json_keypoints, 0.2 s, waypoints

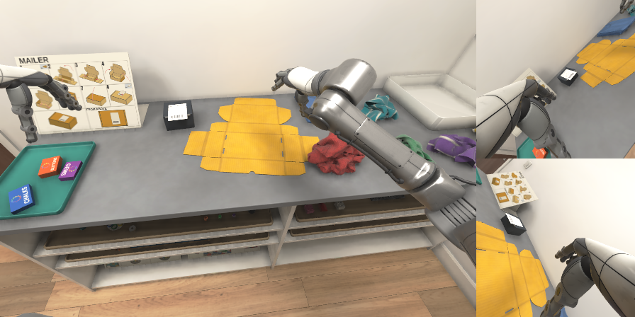R 740 -54 238, 50 5 -87, 61 69 39, 104, tips 9 -10 133, 25 112 135, 6 113 135, -11 113 131. L 472 482 299, 0 0 -100, -100 0 0, 104, tips 9 10 133, 25 -112 135, 6 -113 135, -11 -113 131. Base. Head 9 46. Camera 134 14 591, 69 10 -72, 15 -99 0
{"right": {"points": [680.7, -59.9, 342.1, 702.6, -97.2, 214.2, 777.9, -11.5, 262.0], "thumb": [8.7, -10.1, 133.0], "index": [24.9, 112.4, 134.9], "middle": [6.5, 112.8, 135.3], "ring": [-11.4, 113.2, 131.3]}, "left": {"points": [472.0, 482.4, 419.1, 409.8, 482.2, 299.2, 533.5, 482.2, 298.9], "thumb": [8.8, 9.9, 133.1], "index": [24.9, -112.5, 134.8], "middle": [6.4, -112.6, 135.3], "ring": [-11.4, -113.2, 131.3]}, "base": [0.0, 0.0, 0.000], "head": [0.149, 0.800]}

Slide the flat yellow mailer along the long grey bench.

{"right": {"points": [682.2, -64.9, 332.3, 676.8, -109.0, 204.8, 769.6, -32.8, 234.5], "thumb": [8.8, -9.9, 133.1], "index": [24.9, 112.2, 134.9], "middle": [6.5, 112.7, 135.4], "ring": [-11.4, 113.0, 131.4]}, "left": {"points": [471.7, 482.4, 419.0, 409.7, 482.2, 299.1, 533.4, 482.2, 298.9]}, "base": [-0.2, 0.0, 0.000]}
